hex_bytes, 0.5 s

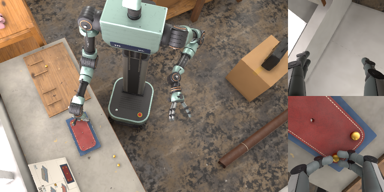R -322 1646 461, -2 100 1, -94 -2 34, 9, tips 0 -15 129, 12 11 131, -12 11 130. L 315 1368 412, 18 23 -96, 85 45 27, 126, tips 0 75 145, 12 -74 147, -12 -74 147. Base. Camera 2539, 6 93 36, 100 -7 0

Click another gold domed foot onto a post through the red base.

8037FB845800800800FFF800800800800800800800800800800800800800800800000800800800800800800800800800800800800
